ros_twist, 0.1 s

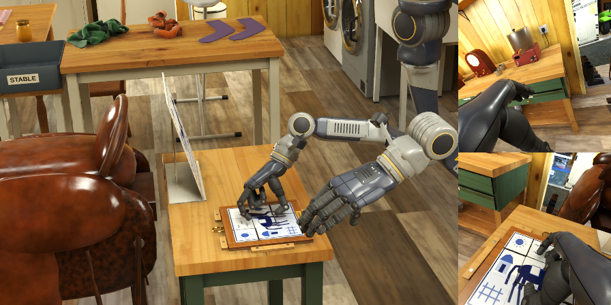R 464 -249 26, 11 43 -90, 97 -24 0, 36, tips 16 14 109, 15 85 115, 7 45 63, -10 43 56, -23 42 51. L 512 150 234, 30 -26 -92, -95 -13 -28, 96, tips 15 12 123, 21 -106 124, 4 -106 125, -13 -107 122, -28 -104 102. Base. Camera 1104 1203 931, -33 -85 -42, -93 38 -4

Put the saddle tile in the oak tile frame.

right_twist: {linear: {x: -0.012, y: -0.066, z: 0.231}, angular: {x: 0.06, y: -0.04, z: -0.01}}
right_gripper: {position: 0.055}
right_thumb: {thumb_x: -0.011, thumb_y: -0.108, thumb_z: 0.038}
right_index: {index_x: -0.004, index_y: 0.049, index_z: 0.000}
right_middle: {middle_x: 0.000, middle_y: 0.010, middle_z: 0.011}
right_ring: {ring_x: 0.000, ring_y: -0.010, ring_z: 0.011}
right_little: {little_x: -0.001, little_y: 0.000, little_z: 0.021}
left_twist: {linear: {x: 0.000, y: 0.000, z: 0.000}, angular: {x: 0.00, y: 0.00, z: 0.00}}
left_gripper: {position: 0.096}
left_thumb: {thumb_x: 0.000, thumb_y: 0.000, thumb_z: 0.000}
left_index: {index_x: 0.000, index_y: 0.000, index_z: 0.000}
left_middle: {middle_x: 0.000, middle_y: 0.000, middle_z: 0.000}
left_ring: {ring_x: 0.000, ring_y: 0.000, ring_z: 0.000}
left_little: {little_x: 0.000, little_y: 0.000, little_z: 0.000}
cmd_vel: {linear: {x: 0.000, y: 0.000}, angular: {z: 0.00}}
